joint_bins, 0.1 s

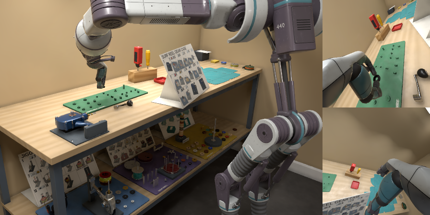R joints 119 21 -62 112 70 -114 81, 597 67 567, 0 0 -100, 100 0 0, 119, tips 21 -14 152, 30 130 154, 6 130 155. L joints 42 94 -50 101 110 -25 -33, 566 597 91, 4 1 -100, -90 43 -3, 10, tips 24 -35 134, 26 -76 136, 8 -56 78. Torso joints 498. Base. Camera -923 989 584, 83 -42 -37, -44 -90 3

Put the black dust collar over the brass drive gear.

128 128 128 128 128 128 128 255 128 128 128 128 128 128 128 128 128 129 138 120 141 130 137 130 0 128 128 128 128 128 128 128 128 128 128 128 128 128
